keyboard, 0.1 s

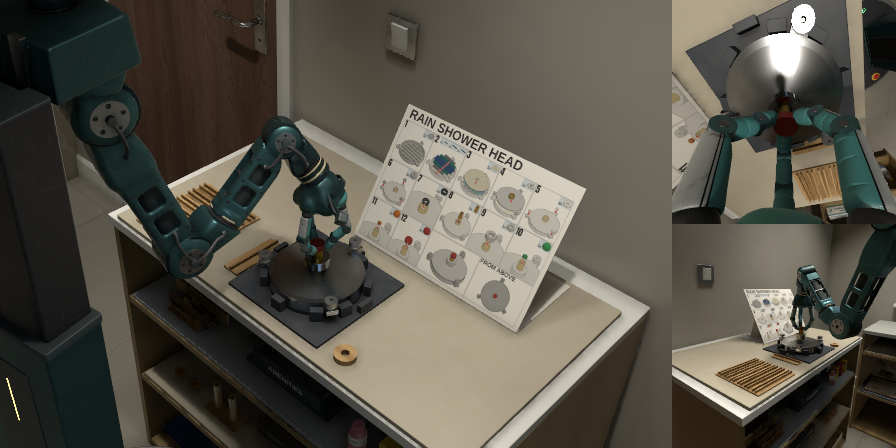R -1 1048 1301, 0 100 0, -100 0 8, 21, tips 0 -17 151, 18 10 151, -16 9 150. Base. Camera 1171, 2 61 79, 100 -3 0

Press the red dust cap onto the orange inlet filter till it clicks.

> z13
